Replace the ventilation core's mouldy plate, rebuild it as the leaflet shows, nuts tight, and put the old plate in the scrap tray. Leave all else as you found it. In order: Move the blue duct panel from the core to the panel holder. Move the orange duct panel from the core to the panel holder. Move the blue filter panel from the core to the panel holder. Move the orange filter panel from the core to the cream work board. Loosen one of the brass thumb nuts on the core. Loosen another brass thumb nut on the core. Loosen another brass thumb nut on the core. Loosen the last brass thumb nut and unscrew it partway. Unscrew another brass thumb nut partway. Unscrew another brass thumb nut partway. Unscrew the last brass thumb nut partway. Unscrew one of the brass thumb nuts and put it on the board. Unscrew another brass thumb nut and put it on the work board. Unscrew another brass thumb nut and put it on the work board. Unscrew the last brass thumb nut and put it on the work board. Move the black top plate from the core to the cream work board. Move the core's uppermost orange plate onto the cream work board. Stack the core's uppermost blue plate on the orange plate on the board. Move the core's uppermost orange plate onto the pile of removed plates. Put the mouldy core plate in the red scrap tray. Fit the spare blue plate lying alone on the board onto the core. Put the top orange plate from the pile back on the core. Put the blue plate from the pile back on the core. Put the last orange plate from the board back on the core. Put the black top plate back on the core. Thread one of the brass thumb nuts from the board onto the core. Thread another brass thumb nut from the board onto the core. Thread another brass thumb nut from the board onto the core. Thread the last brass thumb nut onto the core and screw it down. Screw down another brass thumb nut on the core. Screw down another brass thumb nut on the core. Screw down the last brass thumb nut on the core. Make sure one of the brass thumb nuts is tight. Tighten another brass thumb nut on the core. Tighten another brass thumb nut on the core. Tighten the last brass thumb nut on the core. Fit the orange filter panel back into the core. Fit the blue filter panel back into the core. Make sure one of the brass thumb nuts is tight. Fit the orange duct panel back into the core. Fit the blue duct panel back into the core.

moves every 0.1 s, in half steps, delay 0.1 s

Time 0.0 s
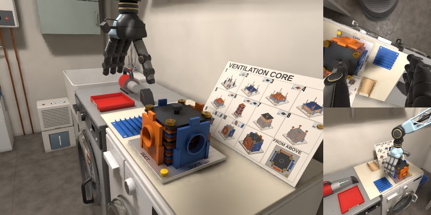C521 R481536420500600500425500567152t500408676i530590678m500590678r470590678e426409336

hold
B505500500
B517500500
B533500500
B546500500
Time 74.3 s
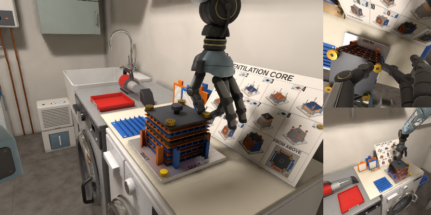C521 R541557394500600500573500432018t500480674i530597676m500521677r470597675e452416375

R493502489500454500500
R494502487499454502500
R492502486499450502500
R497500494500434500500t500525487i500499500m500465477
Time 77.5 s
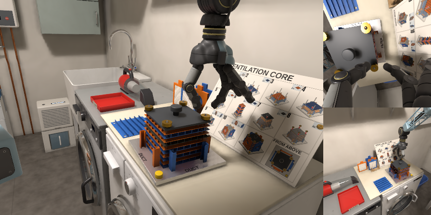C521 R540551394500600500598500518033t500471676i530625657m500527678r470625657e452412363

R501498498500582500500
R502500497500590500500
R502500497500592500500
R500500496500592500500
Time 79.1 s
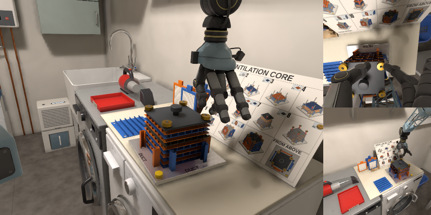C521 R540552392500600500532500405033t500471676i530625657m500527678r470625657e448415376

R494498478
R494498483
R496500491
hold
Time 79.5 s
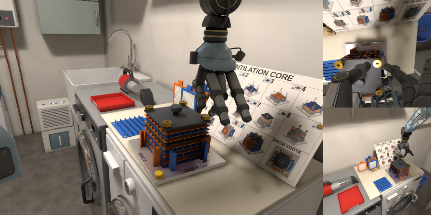C521 R539552388500600500532500405033t500471676i530625657m500527678r470625657e447414374

hold
R500512500
R500524500
R500530500
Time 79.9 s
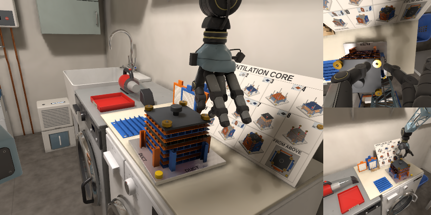C521 R539554388500600500532500405033t500471676i530625657m500527678r470625657e448414374

R500524500
R498512499
Rt500499500
hold
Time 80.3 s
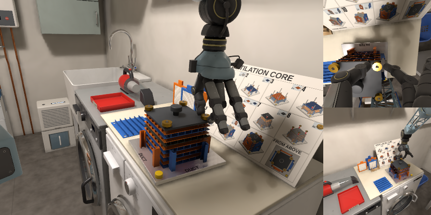C521 R539557388500600500532500405033t500471676i530625657m500527678r470625657e450415376

hold
Rt500503500m500497500
Rt500504500m500495500
hold
R500504500t500504500m500495500
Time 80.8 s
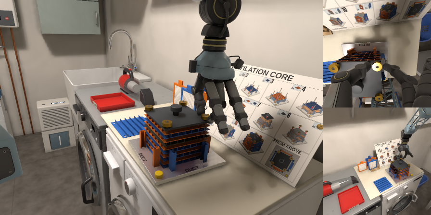C521 R539557388500600501532501405030t500472675i530625657m500525678r470625657e450415375

Rt500504500m500501500
Rm500501500
Rt500504501
hold
Rt500505500
Rt500506500
hold
Rt500507497i500499501m500489496r500499501
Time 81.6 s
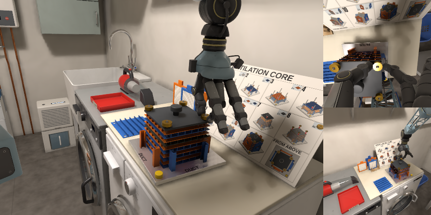C521 R539557389500600501532501405025t500477677i530625657m500525678r470625657e450415375

Rt500521490i500496503m500467485r500495504
Rt500533482i500493506m500450471r500493506
Rt500537480i500492506m500447467r500493506
R499502497498492499500i500492506r500492506
R499502497498480499500t500535481i500492506r500492506
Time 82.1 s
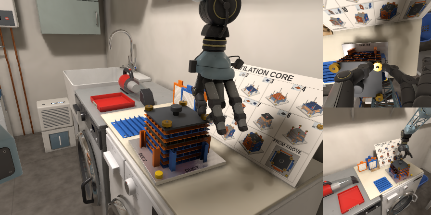C521 R539557388500600501532501405020t500479675i530619662m500522677r470619662e450415375

R499502497498468499500i500492505r500492506
R498502496498460499500i500492505r500492505
R496504495497456501500i500492505r500492505
R494502494497454501500i500492505
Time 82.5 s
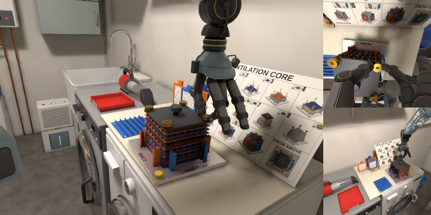C521 R540557389500600500550500414018t500479675i530609669m500521677r470609669e450415374

R493504492500454500500i500492505m500450468r500494503
R493504492500454500500i500493504
R494502490499454502500
R498504492499454502500r500496502
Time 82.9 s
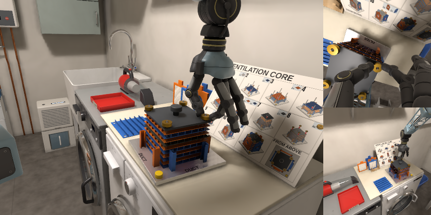C521 R539557389501600500575500434018t500479675i530600675m500521677r470601674e452414370

R498504492500454500500
R498502492498450499500i500499500r500496502
R500502493498432499500
R500502493500414500500
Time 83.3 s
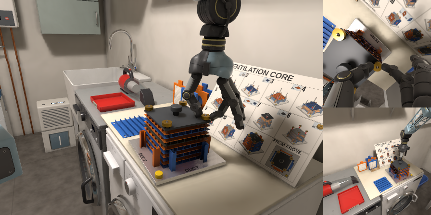C521 R539557389500600500593500462018t500479675i530597676m500521677r470597675e453413367

R501502491500406500500i500498501r500498500
R502502492500406500500
R502502492498406499500
R502502492498406499500
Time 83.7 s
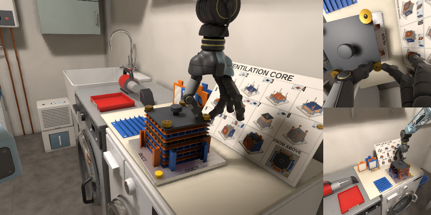C521 R538557389500600500597500526018t500479675i530595676m500521677r470594676e455412361

R505502491500406500500
R505502491500406500500
R507502492500406500500
R506502494500412500500
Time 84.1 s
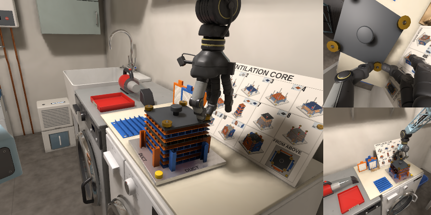C521 R538557388500600500558500581018t500480674i530595677m500521677r470595676e458412355

R507502495500444500500
R506502497
hold
hold
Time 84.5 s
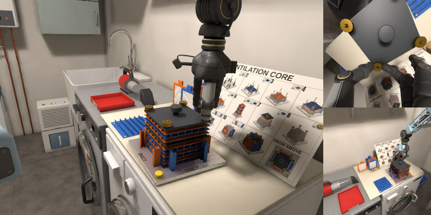C521 R538557388500600500520500598018t500480674i530595677m500521677r470595676e459412351

R501500498500500500500
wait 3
R500500500
hold
hold
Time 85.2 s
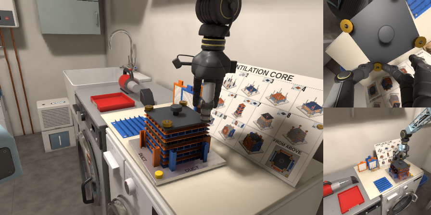C521 R538557388500600500521500598018t500480674i530595677m500521677r470595676e459412351

hold
Rt500525488m500461480
Rt500508497m500488496
Rt500499500m500499500
Rm500500499
Rt500499500m500500499
hold
Rt500497500i500502499m500502500r500502499
Rt500496500m500503501
Rt500496500
Rt500497500i500508496r500508497
R501496498i500512493r500512494
R504480498
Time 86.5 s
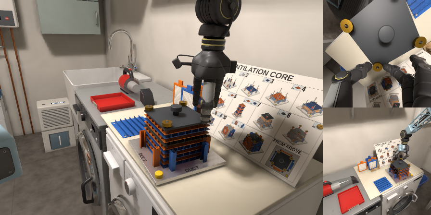C521 R538557388500600500520500598030t500473675i530598675m500526678r470598674e459412351

R505462499t500499500i500511493r500511493
R500458504500512500500t500498501i500512492r500513491
R495466513500524500500i500512492r500513491
R489474524500532500500i500511492m500501500r500510492
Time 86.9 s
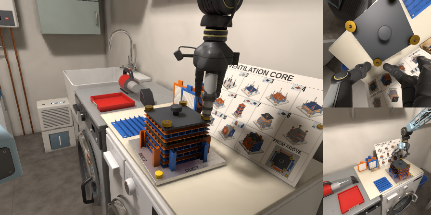C521 R539551388500600500524500597031t500472675i530612666m500527678r470613666e456410350

R486480531498536499500i500507494r500507495
R483486537500536500500i500504496
R484492539500536500500i500502498
R483496537500538500500i500503497r500501499
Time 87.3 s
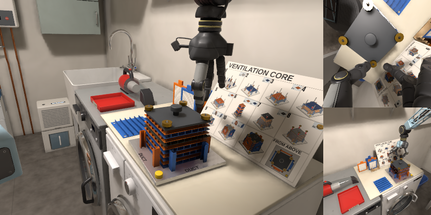C521 R536546394500600500548500588033t500471676i530621660m500527678r470624658e452409353

R482496538500538500500i500503497
R484498539500536500500i500505496
R485498538500536500500
R482500538500536500500i500505496
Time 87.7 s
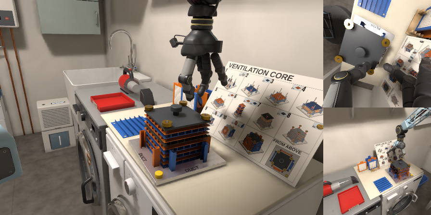C521 R532545402500600500570500571033t500471676i530620661m500527678r470624657e449409358

R482502538500536500500i500504496
R482504538502536501500i500502498
R483508537502538501500
R484512535500536500500
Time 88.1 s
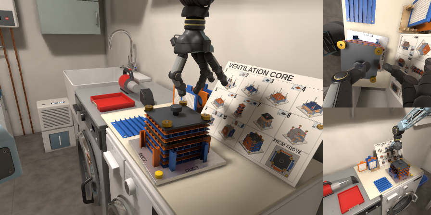C521 R529546411500600500587500549033t500471676i530625657m500527678r470625657e448409362

R487518530500534500500
R493524519500524500500
R499526506500514500500
R500518500
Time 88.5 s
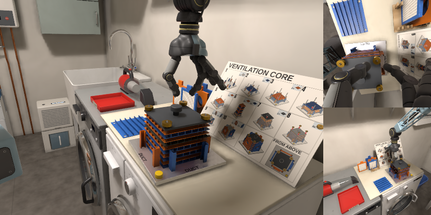C521 R526550417500600499596500527033t500471676i530625657m500527678r470625657e447411368

hold
R498498499
hold
hold
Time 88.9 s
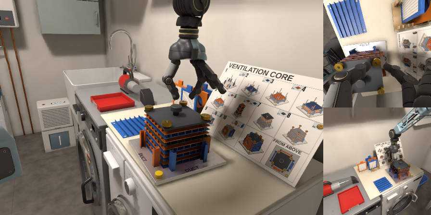C521 R526552417500600499597500524033t500471676i530625657m500527678r470625657e448412369

R500502500
R499514502
R499526502
R499528502
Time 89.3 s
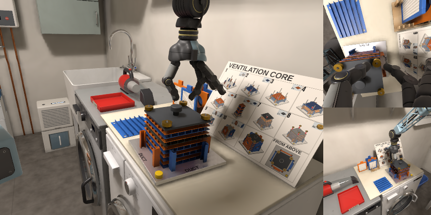C521 R526554417500600500597500525033t500471676i530625657m500527678r470625657e449412369

R499524502
R498514499
hold
hold
hold
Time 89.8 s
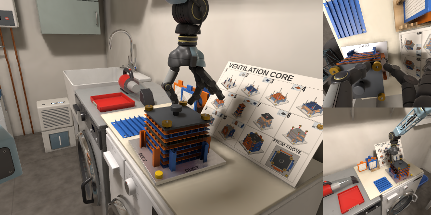C521 R526557417500600499597501525033t500471676i530625657m500527678r470625657e451414371

R501504498501500498500t500503500m500497500
Rt500504500m500495500
hold
Rt500504500m500495500
Rt500504500m500501500
Rt500504500m500501500
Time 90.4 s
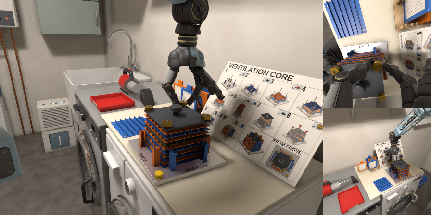C521 R526557417500600500597500525026t500474676i530625657m500523678r470625657e450413370

Rt500504500
Rt500504500
Rt500504500
Rt500506498i500499501m500490497r500499501
Rt500520492i500494505m500468486r500494505
Rt500532484i500493506m500452472r500493506
Rt500536481i500493506m500448467r500492506
Ri500492506r500492506
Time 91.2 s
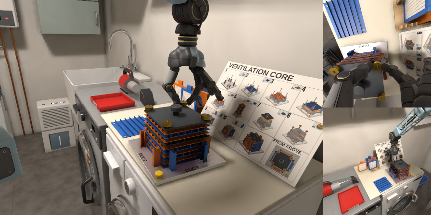C521 R526557417500600500597500524020t500478675i530621660m500521677r470620661e450413371

R501504498501498498500i500492506r500492506
R501504498501490498500i500492506r500492505
R503504499501480498500i500492505r500492505
R503504499500468500500i500492505r500492505
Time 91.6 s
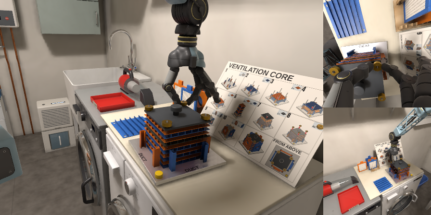C521 R526557417500600500596500526019t500479674i530612667m500521677r470611668e450413370

R501504498500460500500i500493504r500492505
R502504497501454498500i500493504r500492505
R503504495501454498500r500493503
R507504492500454500500
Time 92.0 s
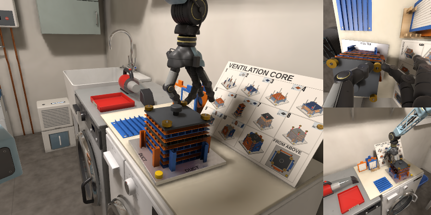C521 R525557418500600500586500551017t500479674i530603673m500520677r470601674e452413368

R510502490500454500500i500497501r500497501
R510502490501456498500r500498501
R512502491499454497500
R512502491499452497500i500497501
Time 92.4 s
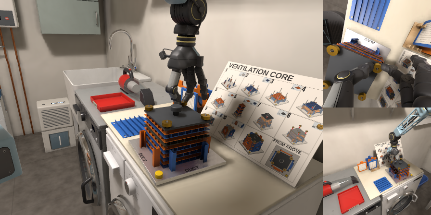C521 R524557418500600501566500575017t500479674i530598675m500520677r470596676e454413365

R514502492500450500500
R514502492500434500500
R516502493501416498500
R516502496501408498500
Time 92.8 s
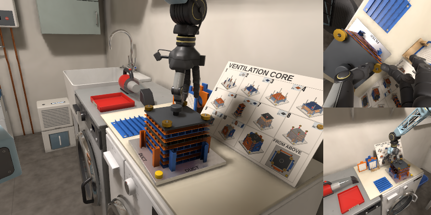C521 R524558417499600500532500595016t500480674i530595676m500519676r470595676e456413362

R515502497499408497500
R516502500499408497500
R516502500501406498500
R515502502501406498500
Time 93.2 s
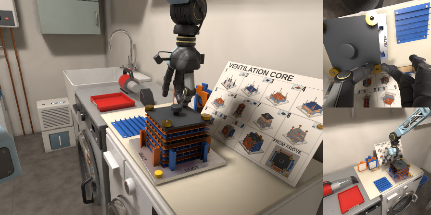C521 R525558416500600500465500594015t500480674i530595676m500519676r470595676e460414357

R513500505501408498500
R511500509501408498500
R510502510501414498500
R507500511501444498500
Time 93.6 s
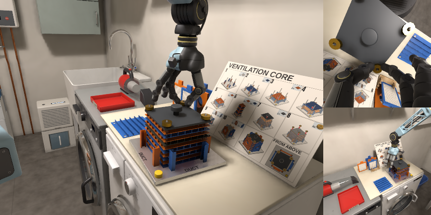C521 R525557415500600500414500550015t500481674i530595676m500519676r470595676e464415351

R506500513
hold
hold
R501502503500500500500
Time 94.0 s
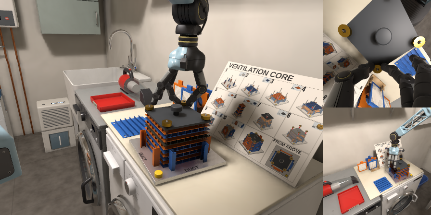C521 R526557415500600500404500528015t500481674i530595676m500519676r470595676e466415349

hold
hold
hold
R500500500500500500500
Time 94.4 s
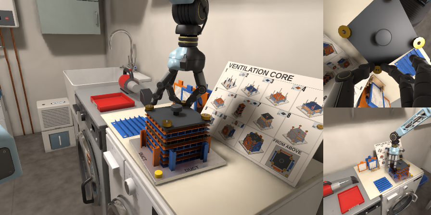C521 R526558415500600499404500528013t500482673i530595676m500518676r470595676e466415349

hold
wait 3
Rt500516493m500473487
Rt500499500m500499500
R501502505m500500501
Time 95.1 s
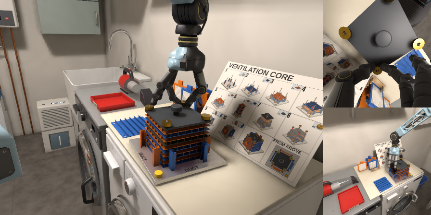C521 R526557414500600499404500528011t500483673i530595676m500518676r470595676e466415348

Rm500500499
Rt500500499m500499499
Rm500500499
Rt500495500i500502499m500503500r500502499
Rt500492502i500515492m500506501r500515492
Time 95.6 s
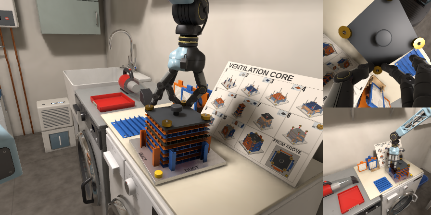C521 R526558414500600499404500528017t500480673i530595676m500521676r470595676e466415348

Rt500489503i500517491m500507502r500520489
Rt500493502i500516490m500508502r500520488
R500490504t500494502i500515489m500507502r500515489
R503474511503500499500t500498501i500512490m500507502r500510492
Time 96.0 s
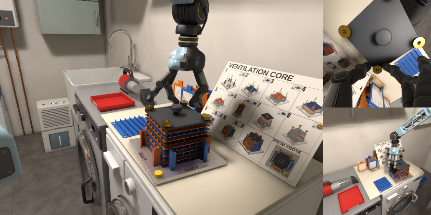C521 R526557415500600499404500528032t500471675i530613666m500526677r470616664e466415348

R500462512503506499500i500509493m500502501
R494462503500516500500i500505496m500498500r500505496
R482468494500524500500t500501500
R472474488500530500500m500497499
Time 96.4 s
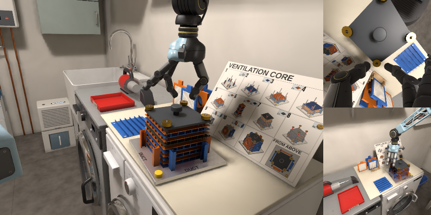C521 R525550416500600500406500535037t500470676i530624657m500530679r470623659e462413348

R465480484500534500500r500502498
R462488485499536502500
R463494483499536502500
R462496482500534500500r500503497
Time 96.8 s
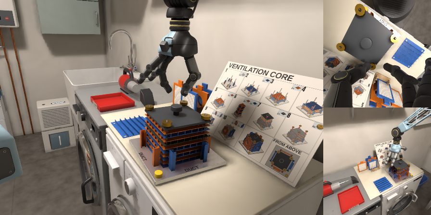C521 R518546413500600500418500558034t500470676i530624657m500528678r470623659e453408347

R462496482500534500500
R461496484499534502500
R461498484499536502500
R462500482500536500500
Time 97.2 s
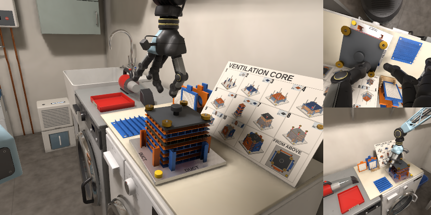C521 R510546409500600500436500577034t500470676i530624657m500528678r470622659e445405346

R461502484500534500500
R461504484500534500500
R463510483501534503500
R467514485501534503500
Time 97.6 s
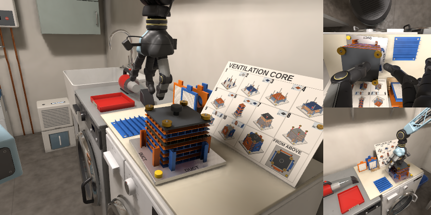C521 R501546406501600500459500591034t500470676i530624657m500528678r470622659e438402345

R476522489500528500500
R489526496500516500500
R497522501500508500500
hold
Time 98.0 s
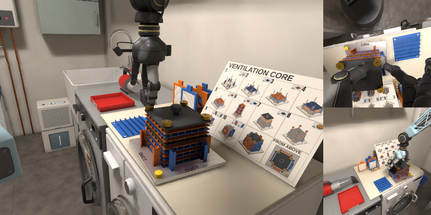C521 R497551404500600501475500597034t500470676i530624657m500528678r470622659e436401346

hold
hold
hold
R502514501
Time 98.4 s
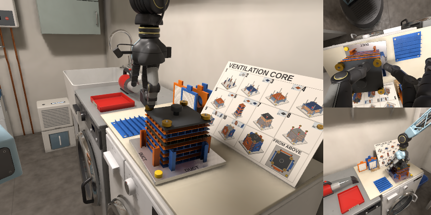C521 R497552404501600500476500597034t500470676i530624657m500528678r470622659e437402346

R502526501
R502530501
R500524500
R500514500
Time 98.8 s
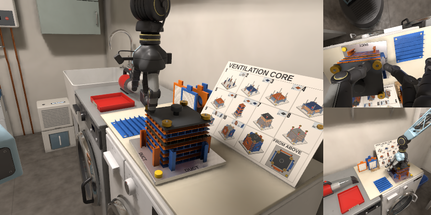C521 R497557404500600500476500597034t500470676i530624657m500528678r470622659e440403348

hold
hold
Rt500503500m500497500r500502498
R499504502501500503500t500504500m500495500
hold
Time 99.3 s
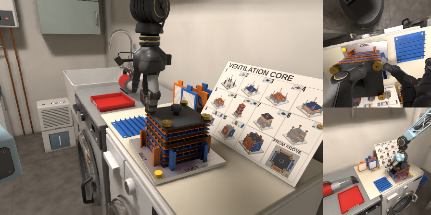C521 R497557404501600500476500597033t500471675i530624657m500527678r470622659e441403348

Rt500504500m500495500
Rt500504500m500500501
Rt500504500m500501500
Rt500504500
Rt500504500
Rt500504500
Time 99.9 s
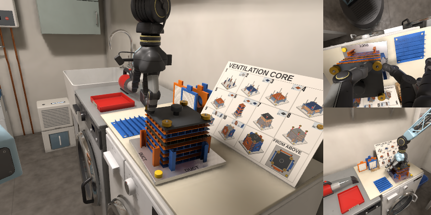C521 R497557404500600499476501597026t500476676i530624657m500525678r470621660e441404349

Rt500506498i500499501m500488496
Rt500520491i500494505m500467485r500499500
Rt500533483i500493506m500451471r500496503
Rt500536481i500492506m500448467r500493505
Ri500492506r500494504
R500502500500496500500i500492506r500497502
